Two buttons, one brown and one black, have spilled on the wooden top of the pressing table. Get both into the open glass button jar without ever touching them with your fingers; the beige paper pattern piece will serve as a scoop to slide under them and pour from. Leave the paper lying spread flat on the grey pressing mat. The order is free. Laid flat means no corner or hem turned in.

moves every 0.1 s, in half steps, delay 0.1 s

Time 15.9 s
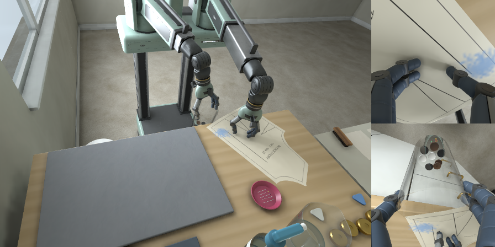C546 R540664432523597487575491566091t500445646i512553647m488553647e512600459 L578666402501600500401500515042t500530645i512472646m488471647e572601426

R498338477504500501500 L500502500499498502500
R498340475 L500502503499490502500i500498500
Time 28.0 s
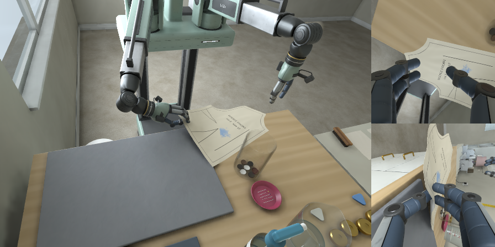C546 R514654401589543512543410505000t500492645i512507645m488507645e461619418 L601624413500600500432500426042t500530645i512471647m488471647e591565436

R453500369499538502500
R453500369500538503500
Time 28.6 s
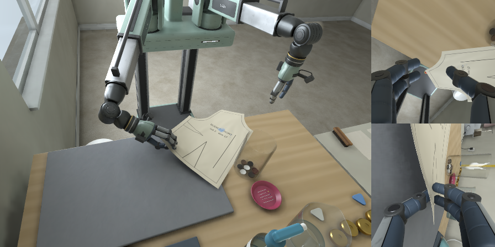C546 R503655368588545484544411491000t500492645i512507645m488507645e452620403 L601624413500600500432500426042t500530645i512471647m488471647e591565436

R453498372499536502500
R449498380499536502500
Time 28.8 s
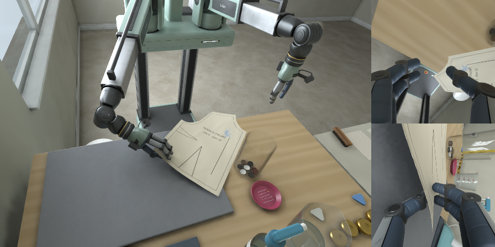C546 R498655354585545473543411486000t500492645i512507645m488507645e448620395 L601624413500600500432500426042t500530645i512471647m488471647e591566436

R442500392500534500500
R428502414500534500500 L502498501
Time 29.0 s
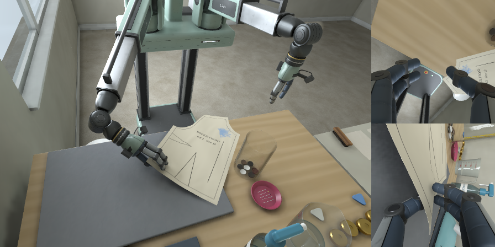C546 R493655344582545465542411482000t500492645i512507645m488507645e446620390 L601624413500600500432500426042t500530645i512471647m488471647e591566436

R414502438502530501500
R399502465500528503500
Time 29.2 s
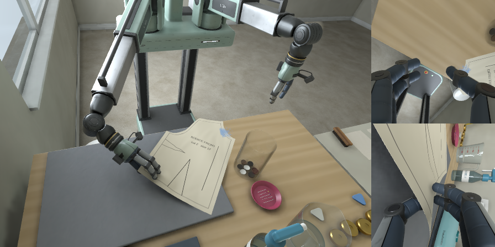C546 R487655338578546458540411478000t500492645i512507645m488507645e442621388 L601624413500600500432500426042t500530645i512471647m488471647e591566436

R388502485500526503500
R382504498499524502500
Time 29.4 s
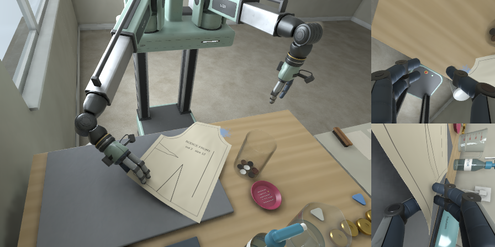C546 R480656336576546454539411475000t500492645i512507645m488507645e439620388 L601624413500600500432500426042t500530645i512471647m488471647e591565436

R378504502500524500500
R378506502500524500500
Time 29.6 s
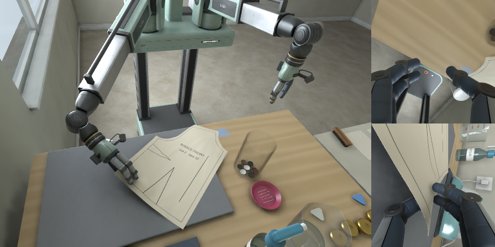C546 R467656336571546447537411472000t500492645i512507645m488507645e430621391 L601624413500600500432500426042t500530645i512471647m488471647e591565436

R378504502502524501500
R378504502502524501500
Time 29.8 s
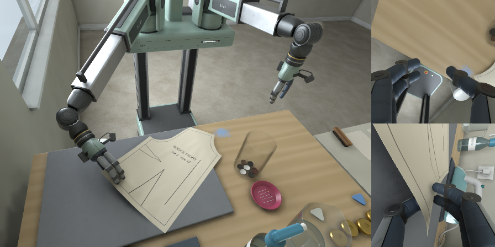C546 R457657336568546443535411470000t500492645i512507645m488507645e423621394 L601624413500600500432500426042t500530645i512471647m488471647e591565436

R380504504500522503500
R388504503500520503500
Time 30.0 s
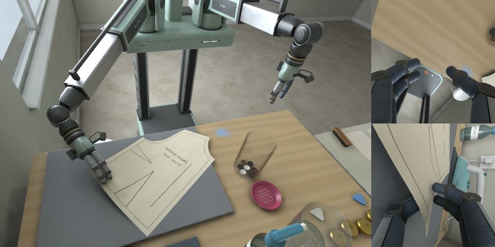C546 R450657336564547439534412467000t500492645i512507645m488507645e420621395 L601624413500600500432500426042t500530645i512471647m488471647e591565436

R402504502502518501500
R426502501500514500500
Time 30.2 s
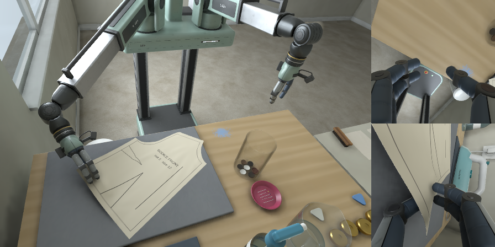C546 R438658336560547435532412465000t500492645i512507645m488507645e411622398 L601624413500600500432500426042t500530645i512471647m488471647e591565436

R449500502500510500500
R472500503
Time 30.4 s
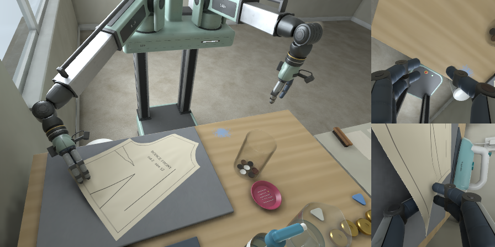C546 R433658336558547433531412464000t500492645i512507645m488507645e408622399 L601624413500600500432500426042t500530645i512471647m488471647e591565436

hold
hold
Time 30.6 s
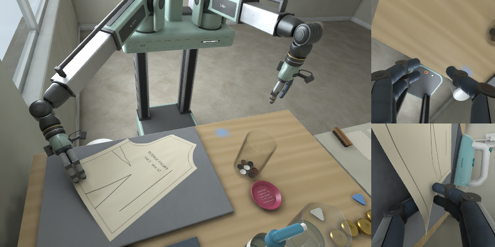C546 R432658336557547433530412464000t500492645i512507645m488507645e407622399 L601624413500600500432500426042t500530645i512471647m488471647e591565436

hold
R500498500
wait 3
L503500500
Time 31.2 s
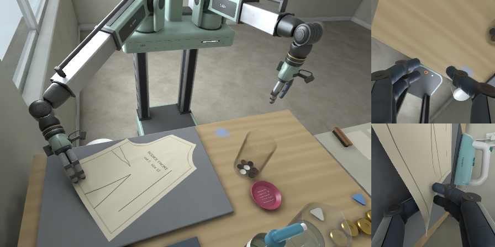C546 R431658336557547433530412464000t500492645i512507645m488507645e407622399 L601624413500600500432500426042t500530645i512471647m488471647e591565436

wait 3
Rt500492501i500508501m500508501
Rt500484501i500516501m500516501
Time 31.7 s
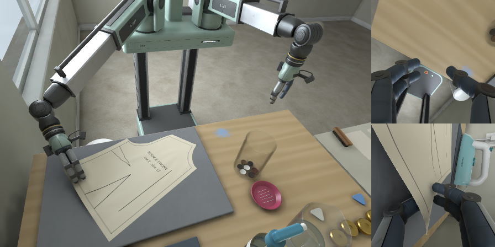C546 R431658336557547433531412464000t500492645i512507645m488507646e407622399 L601624413500600500432500426042t500530645i512471647m488471647e592566436

Rt500485501
hold
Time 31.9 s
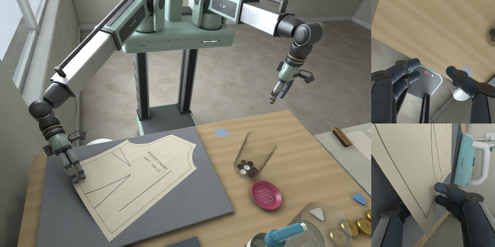C546 R431658336557547433531412464010t500486645i512513646m488513646e407622399 L601624413500600500432500426042t500530645i512471647m488471647e592566436

hold
Rt500497500
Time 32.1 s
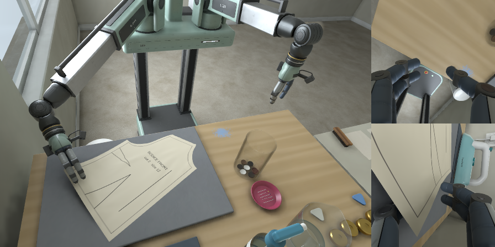C546 R432658336557547433531412464027t500478646i512522646m488522647e407622399 L601624413500600500432500426042t500530645i512471647m488471647e592566436

R496498502500502500500i500501500
R482498506500506500500
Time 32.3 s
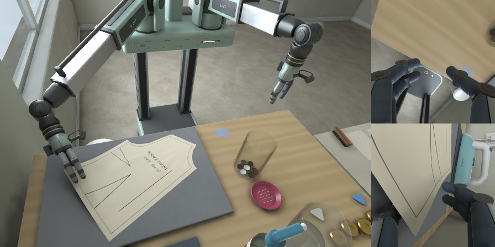C546 R431658336557548433531412463029t500477646i512523646m488523647e407622399 L601624413500600500432500426042t500530645i512471647m488471647e592566436

R461496512500510500500t500498499
R435494519502518501500
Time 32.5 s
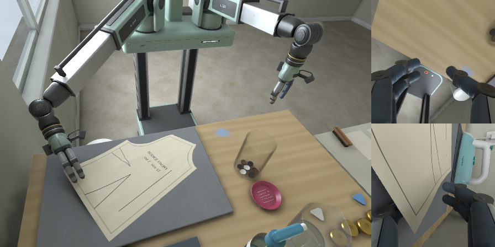C546 R430658336556548432530412463030t500476646i512523646m488523647e406621399 L601624413500600500432500426042t500530645i512471647m488471647e592566436

R413490523503524503500
R402486527503528503500t500499500
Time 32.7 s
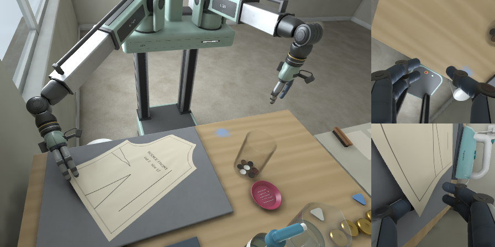C546 R422657338551549429528413460031t500475645i512523647m488523647e402621404 L601624413500600500432500426042t500530645i512471647m488471647e592566436

R403476531505528504500t500501501
R428442539510522506500
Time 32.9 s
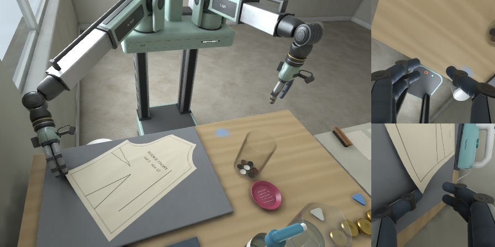C546 R414656341544550425525413457031t500475645i512523647m488523647e399619407 L601624413500600500432500426042t500530645i512471647m488471647e592566436

R457402548516514508500
R485364555521508512500
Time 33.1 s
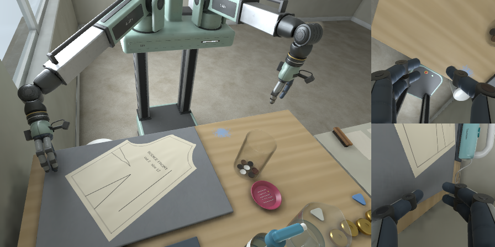C546 R410652343540552425525415454030t500476646i512523647m488523647e397616409 L601624413500600500432500426042t500530645i512471647m488471647e592566436

R501348561524506512500
R508358556524504512500
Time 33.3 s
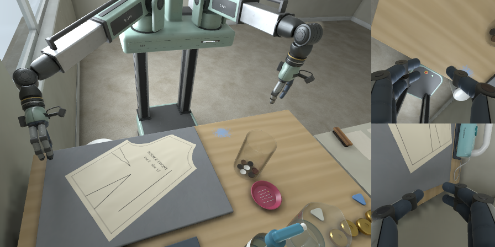C546 R409641348537558428526419448030t500476646i512523646m488523647e398605413 L601624413500600500432500426042t500530645i512471647m488471647e592566436

R508384546519502508500
R505426528512502507500
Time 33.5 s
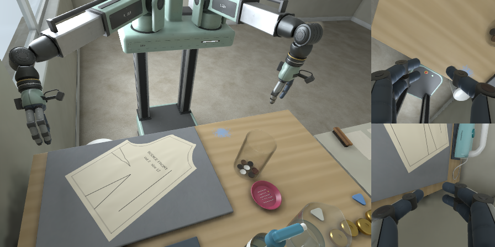C546 R409630353534564431528423442030t500476646i512523646m488523647e400592416 L601624413500600500432500426042t500530645i512471647m488471647e592566436

hold
R502486504502500501500
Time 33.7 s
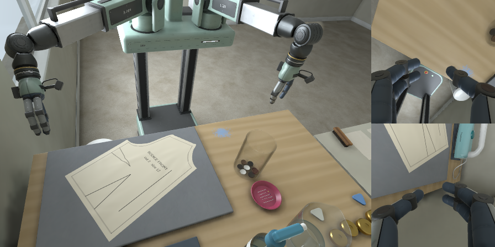C546 R409623355532567433530426440030t500476646i512523647m488523647e402582418 L601624413500600500432500426042t500530645i512471647m488471647e592566436

hold
hold
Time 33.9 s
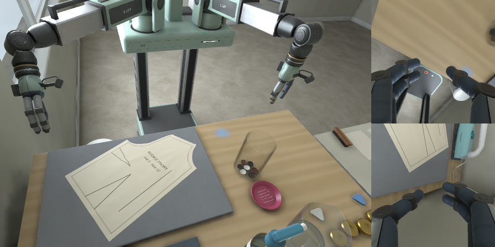C546 R409623355532567433530426439030t500476646i512523647m488523647e402582418 L601624413500600500432500426042t500530645i512471647m488471647e592566436

hold
hold
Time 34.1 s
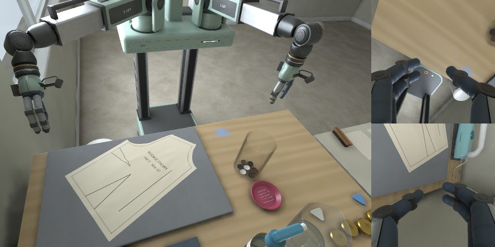C546 R409623355532567433529426440030t500476646i512523647m488523647e402582418 L601624413500600500432500426042t500530645i512471647m488471647e592566436

hold
hold
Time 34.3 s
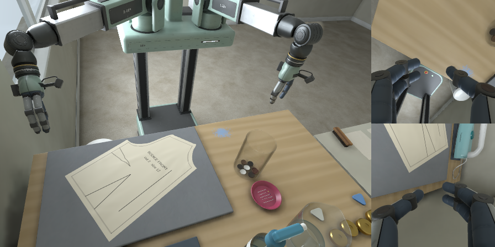C546 R409623355532567433529426440030t500476646i512523647m488523647e402582418 L601624413500600500432500426042t500530645i512471647m488471647e592566436

hold
hold
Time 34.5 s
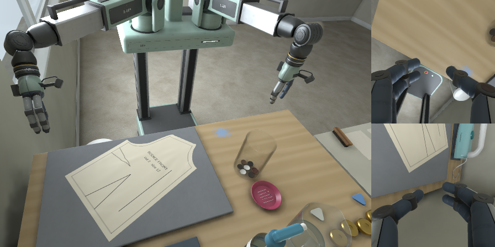C546 R409623355532567433529426440030t500476646i512523647m488523647e402582418 L601624413500600500432500426042t500530645i512471647m488471647e592566436

hold
hold
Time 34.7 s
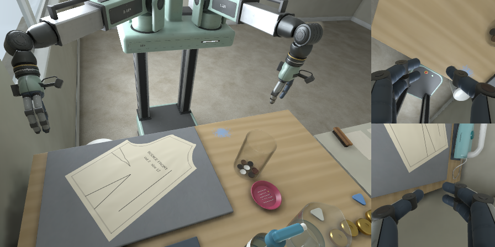C546 R409623355532567433529426440030t500476646i512523647m488523647e402582418 L601624413500600500432500426042t500530645i512471647m488471647e592566436

done
